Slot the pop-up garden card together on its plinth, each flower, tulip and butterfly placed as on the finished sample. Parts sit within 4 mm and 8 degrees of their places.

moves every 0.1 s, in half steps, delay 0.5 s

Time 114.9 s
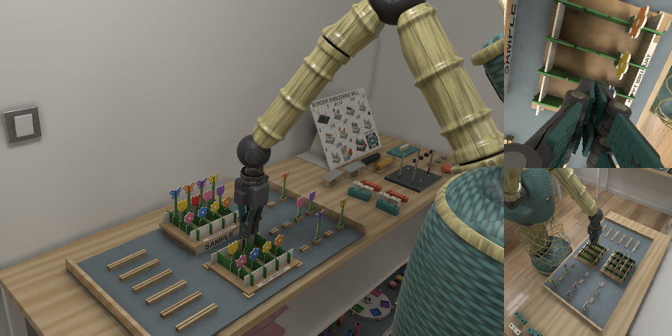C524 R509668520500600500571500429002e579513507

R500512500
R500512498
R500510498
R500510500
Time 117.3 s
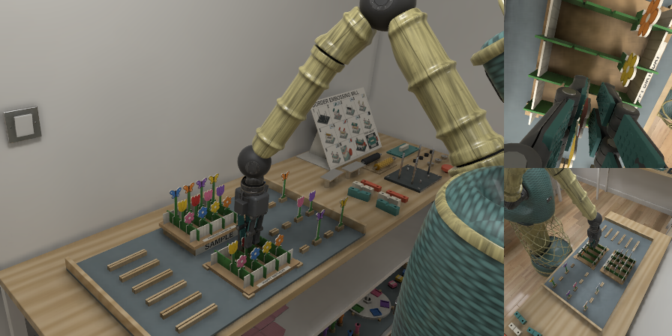C524 R509675519499600499571500429014e575517508

R558500594e557508549
R560502593e557510549
R560498591e554510546
R557500590e554512542
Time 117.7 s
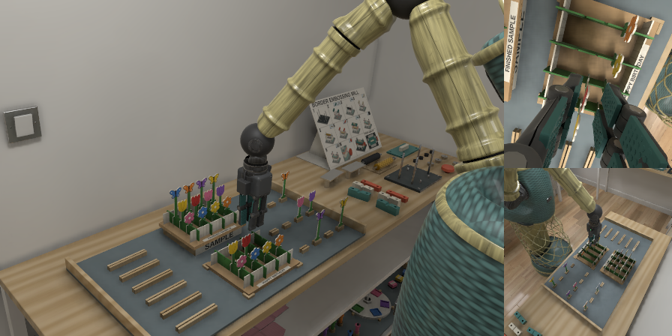C524 R511659522498600500571501429024e588509508

R558500592e553514540
R558502594e553516540
R560504593e551518540
R560508591502498498500e547522539
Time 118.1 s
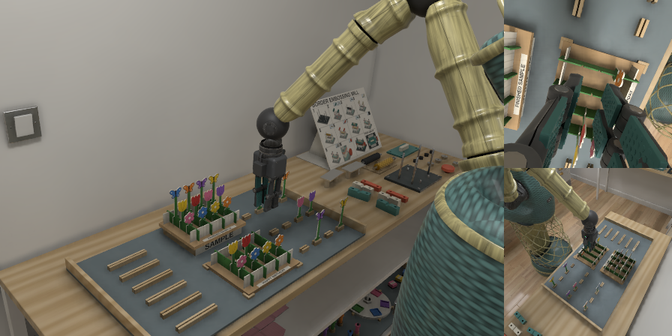C524 R522656540499600499571500429024e601510518

R555516590e541526540
R555528588e533532543
R549544575e519536541
R536556559e506538537
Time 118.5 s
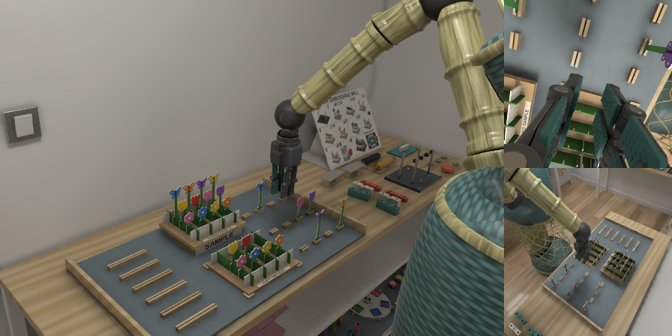C524 R535656560499600499571500429024e614513527

R519556531e490532528
R508546511e483522519
R500524500e487510508
R500506498502500500500e494502501
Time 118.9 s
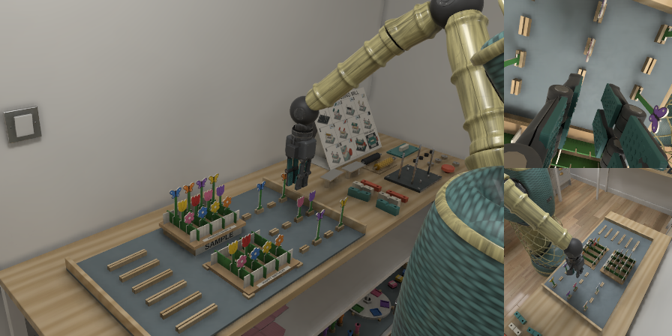C524 R546659577500600499571499430024e624519537

Re498498498
hold
hold
R500500498
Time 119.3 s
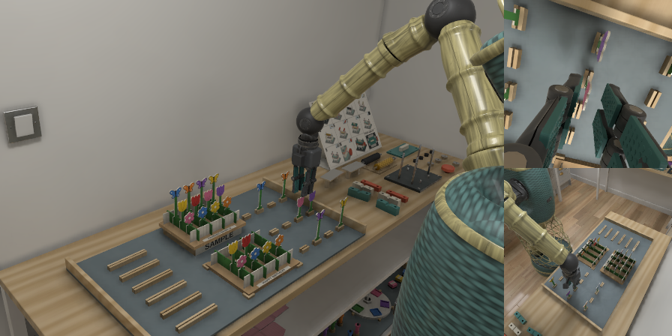C524 R553670588500600499571499430024e623527544

hold
hold
R498500498
hold
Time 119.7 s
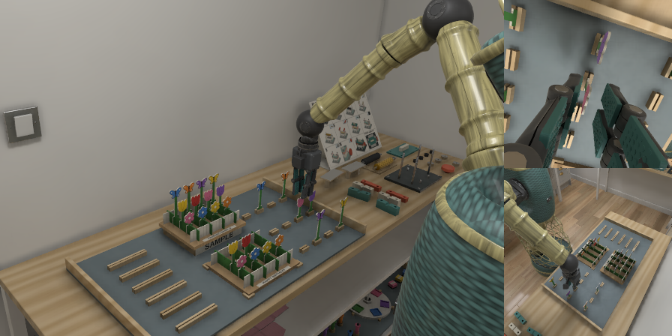C524 R553672588500600500571500430024e623527544

R500498498
hold
R500510498
R500532498
R498544498500500500490
R500540500e484522515
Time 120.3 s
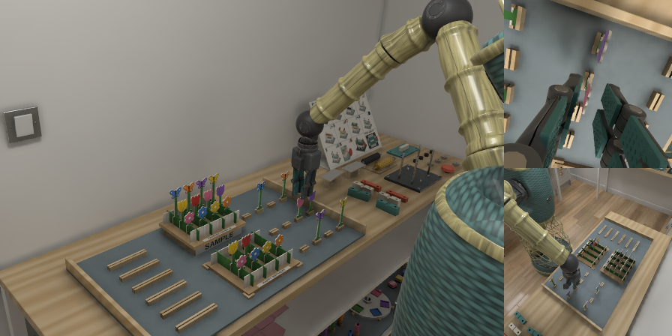C524 R553672588500600500571500430024e622527544

R500526500e492516512
Re497506505
hold
hold
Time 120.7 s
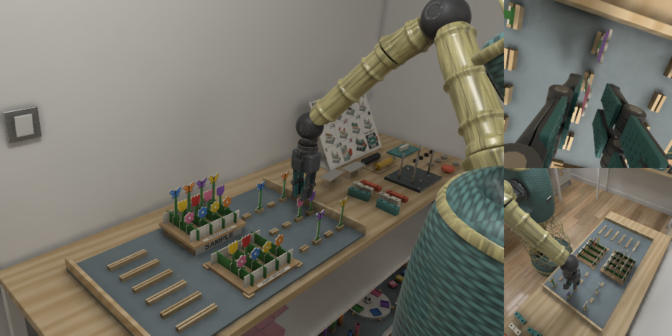C524 R553675588500600500571500430024e621528545

R500498498500500500486
hold
R500500498
hold
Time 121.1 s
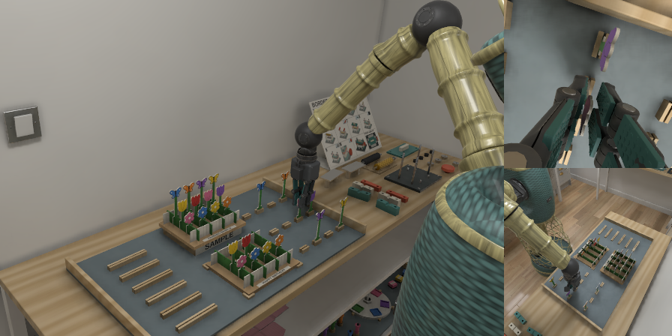C524 R553682588500600499571500430014e618531547

hold
hold
R500468498
R497438494e527468477
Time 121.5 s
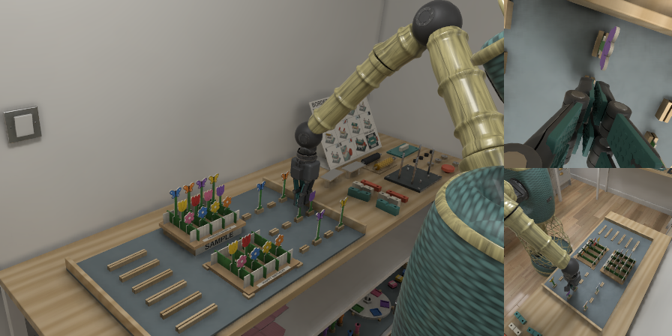C524 R553681588500600499571500430002e618531547

R485422470e519458466
R468428444e501454455
R453456425e472460454
R445482410e454470457
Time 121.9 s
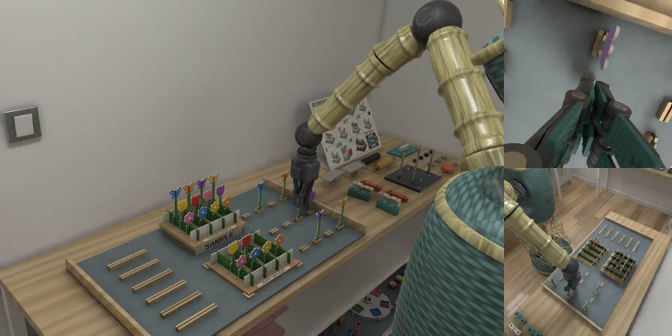C524 R553681588500600500571500430002e618531547

R444496404e444474459
R444500404e444478459
R443500402e442480459
R443500402500502500500e444484457
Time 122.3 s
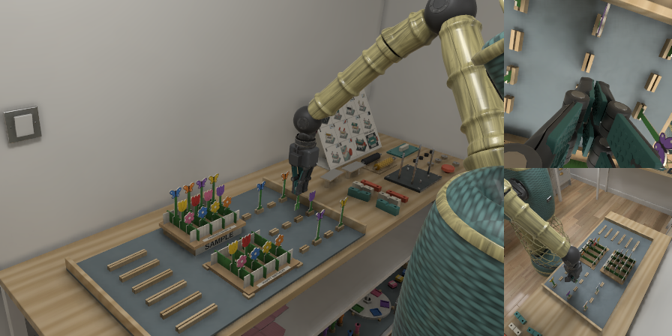C524 R550667582500600500571500430002e621522540

R443500402e444486455
R446500404e444488455
R446500410e448490456
R452504419e451494460
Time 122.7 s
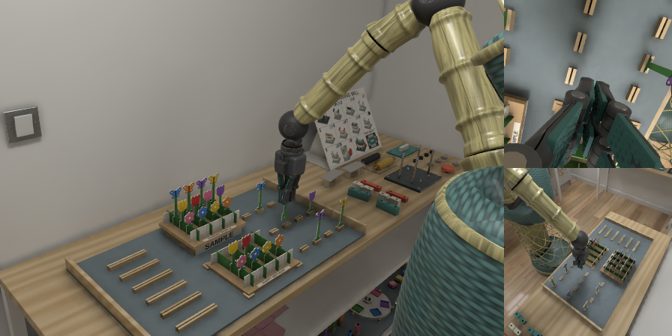C524 R536665560500600500571500430002e610516530

R468514442e459502474
R483520468
R492516487
hold
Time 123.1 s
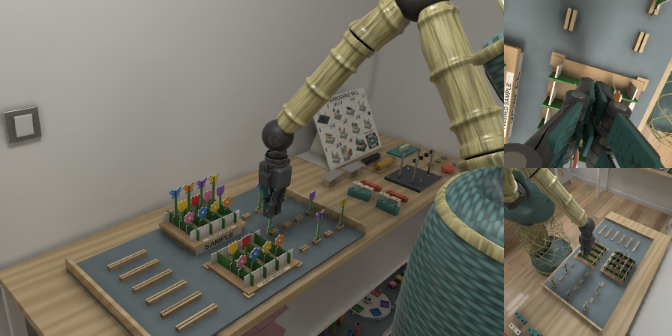C524 R526665541501600501571500429002e597513519

hold
hold
hold
hold
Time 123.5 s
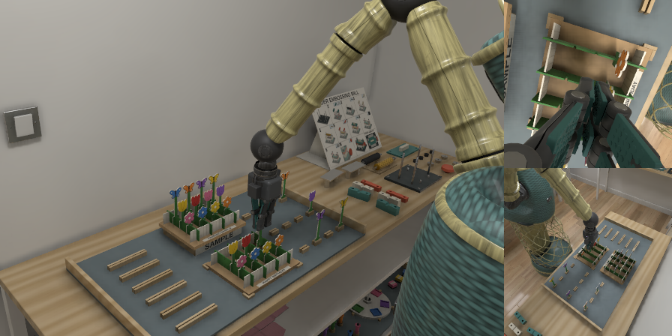C524 R518668528501600500571500429002e587512512

R500500502
hold
hold
hold
R502500500
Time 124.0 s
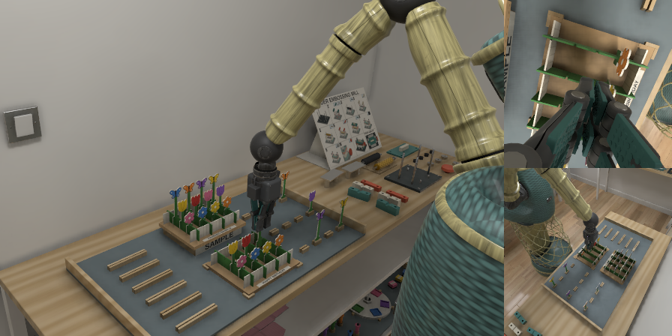C524 R518668528500600500571500429002e586513513

R502504500
R500508500
R500512500
R500512498
R500510498
R500510500
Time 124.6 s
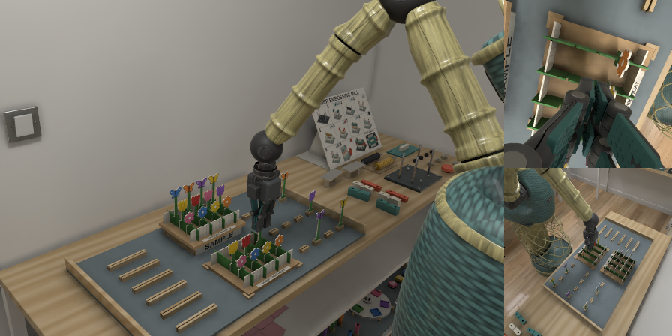C524 R518668528500600500571500429002e586513513

R500512500
R500512500
R500510500
R500510498
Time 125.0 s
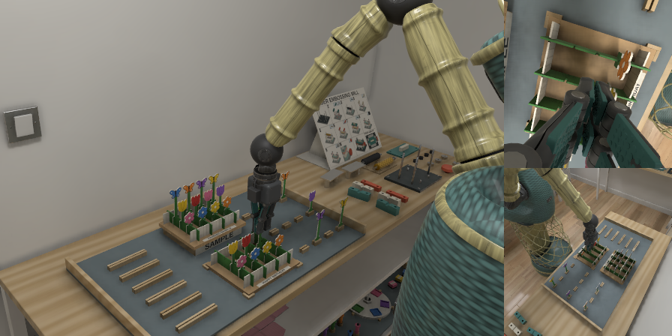C524 R518671528500600500571500429002e585514513

R500510498
R500508500
hold
hold
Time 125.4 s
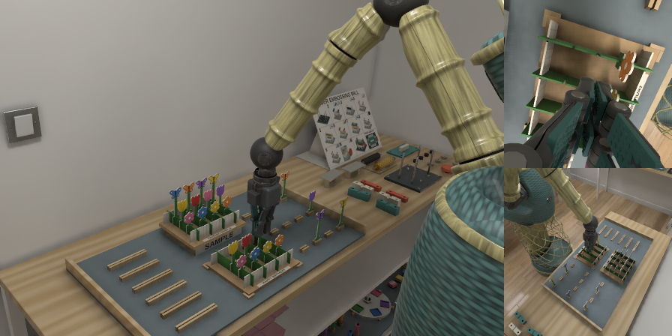C524 R518673528500600500571500429002e583515513

R500500500500500500510
R500500500500500500508
hold
hold
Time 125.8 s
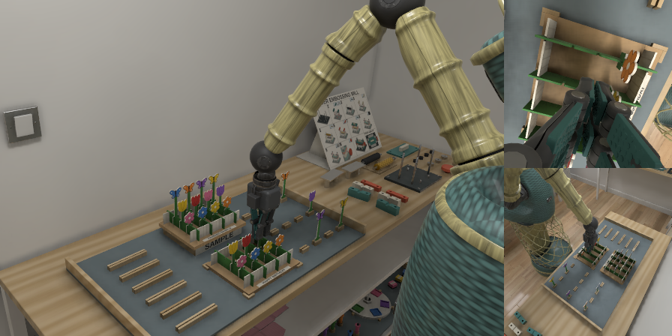C524 R518675528500600500571500429002e581516514

hold
hold
hold
hold
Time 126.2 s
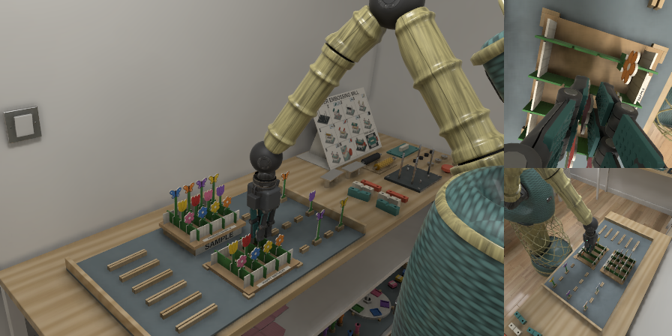C524 R518676528500600500571500429012e581516514

hold
hold
hold
hold
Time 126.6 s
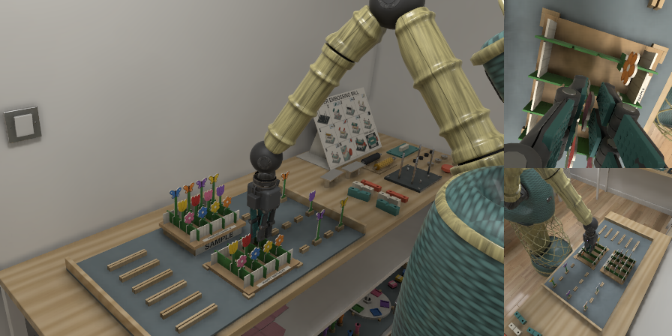C524 R518676528500600500571500429014e581516514

hold
hold
hold
hold
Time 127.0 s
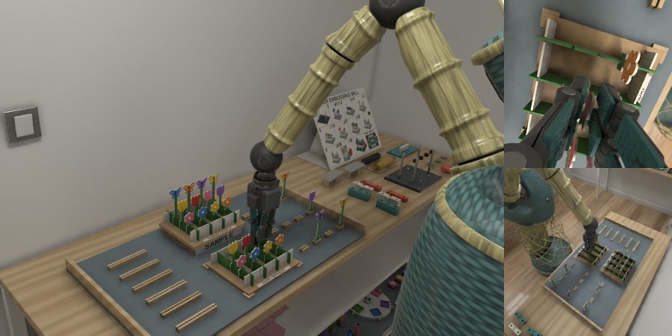C524 R518676528500600500571500429014e581516514

hold
R500472500e524488500
R500440502500500500510e546472496
R508416509e564462493
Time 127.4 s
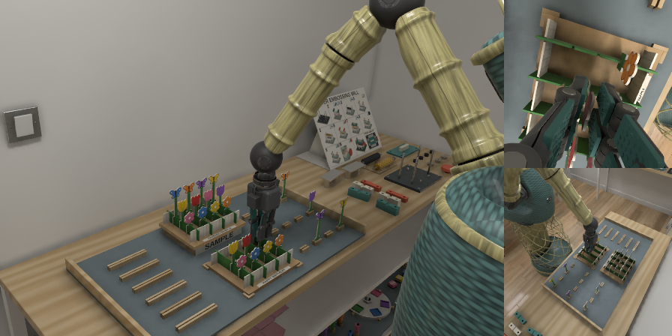C524 R518676528500600500571500429014e581516514

R513414520e570464496
R528434544e573478512
R544458568e573490526
R554480582e567502538
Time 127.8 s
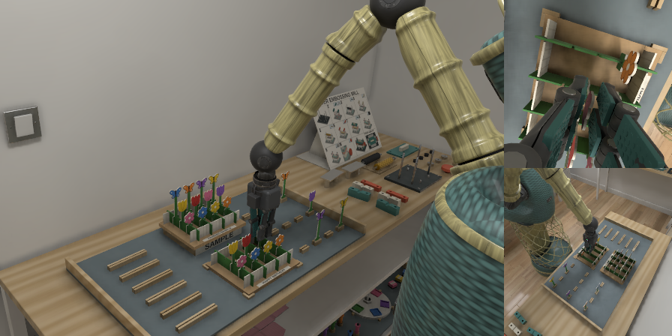C524 R518674528500600500571500429014e583516514

R557492588e559508541
R555500586e554512542
R553500587e553514540
R557500586e553516536
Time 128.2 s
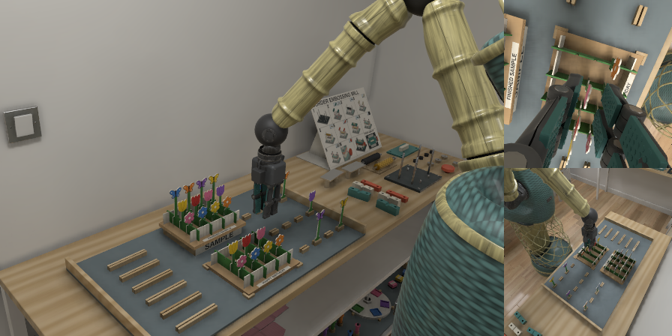C524 R521657533500600500571500429024e598508514

R557500586e552518534
R555502586e548520535
R555504584e546520535
R555508584e544524533
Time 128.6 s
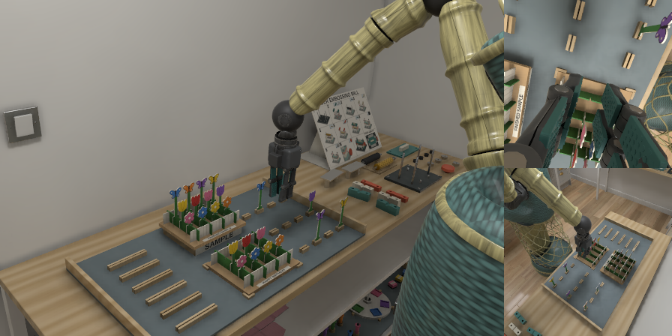C524 R533654552500600499571500429024e612510523

R555514584e540528534
R554524582
R549534577
R538550561502498500500
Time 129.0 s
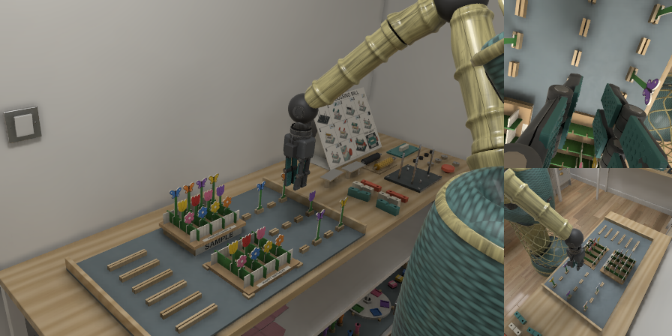C524 R544654568500600499571500429024e624514531

R528560544e504540538
R514556524
R505544507
R500522498
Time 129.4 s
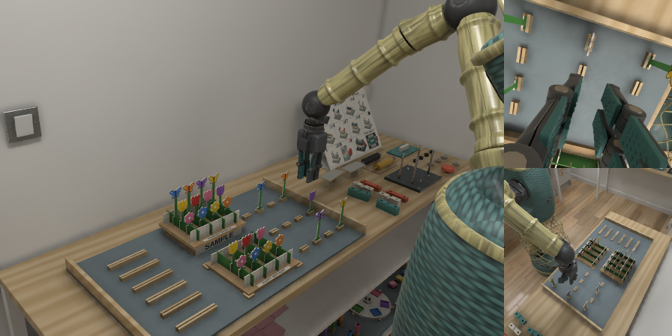C524 R557658589500600499571500429024e633521539

R497504496
hold
hold
R500522498
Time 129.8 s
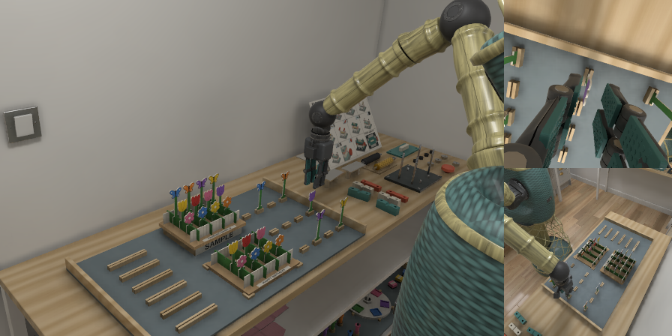C524 R564669599500600499571500430024e634529547

R500540498500500500490
R500544498
R500534500e494520515
R500518498e502514510
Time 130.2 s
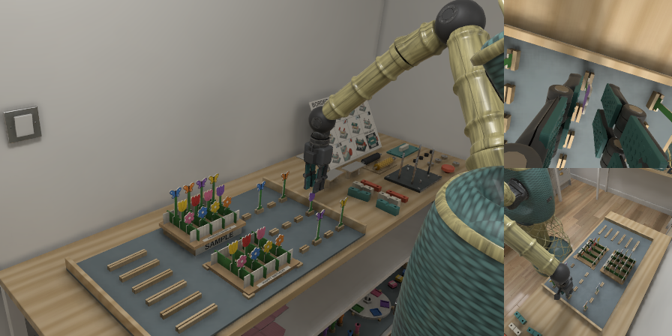C524 R564672599500600500571500430024e633530548

Re503504504
R500498498
R500498498500500500486
hold
